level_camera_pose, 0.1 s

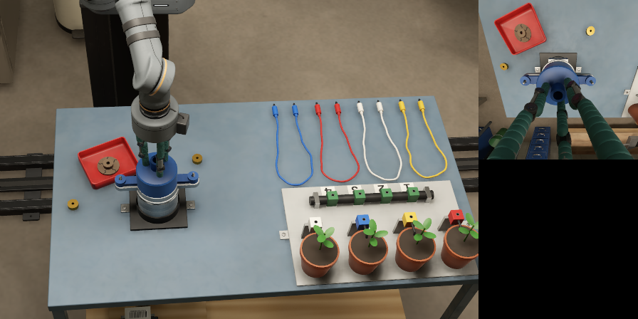R -87 1445 1020, 0 100 -1, 66 0 75, 36. Camera 1634, 6 81 58, 100 -7 0
R478861505500600499566500575036

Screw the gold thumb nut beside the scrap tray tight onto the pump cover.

R478861505500600500566500575042
